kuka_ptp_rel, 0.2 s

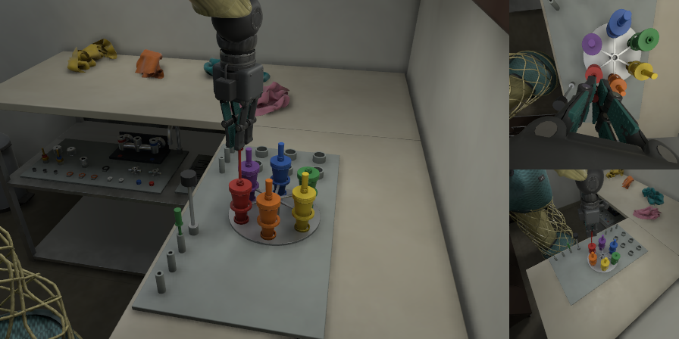R joints 145 34 17 111 -52 -52 1, 689 -316 225, 0 0 -100, 53 -85 0, 6. Torso joints 654. Camera 392 -1030 627, 36 77 -53, 91 -42 0

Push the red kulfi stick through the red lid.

PTP_REL {A1 -0.60, A2 -0.22, A3 -0.20, A4 0.12, A5 -0.30, A6 0.85, A7 0.26}
GRIP(0.0)
